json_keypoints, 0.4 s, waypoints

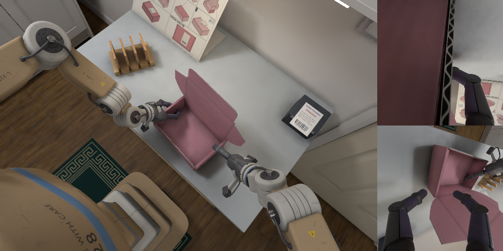R 462 -119 970, 18 53 -83, -11 85 52, 54, tips 0 -35 146, 0 35 147. L 507 137 865, 71 -15 -69, 6 99 -15, 11, tips 0 15 145, 0 -13 145. Base. Camera 256 -121 1670, 27 20 -94, 67 -74 4
{"right": {"points": [440.8, -183.1, 1068.9, 466.1, -150.7, 950.3, 458.0, -88.1, 988.7], "thumb": [0.0, -35.5, 146.1], "index": [0.0, 34.9, 146.6]}, "left": {"points": [421.6, 154.3, 947.3, 508.0, 151.8, 862.7, 506.1, 121.3, 867.3], "thumb": [0.0, 14.6, 145.5], "index": [0.0, -12.9, 145.0]}, "base": [0.0, 0.0, 0.000]}

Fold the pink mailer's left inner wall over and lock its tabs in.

{"right": {"points": [440.4, -183.2, 1069.5, 465.8, -150.7, 950.9, 457.6, -88.1, 989.3], "thumb": [0.0, -35.8, 146.0], "index": [0.0, 35.1, 146.5]}, "left": {"points": [456.2, 170.4, 1048.0, 497.8, 166.7, 932.9, 494.5, 118.8, 943.7], "thumb": [0.0, 23.5, 145.5], "index": [0.0, -22.9, 146.0]}}
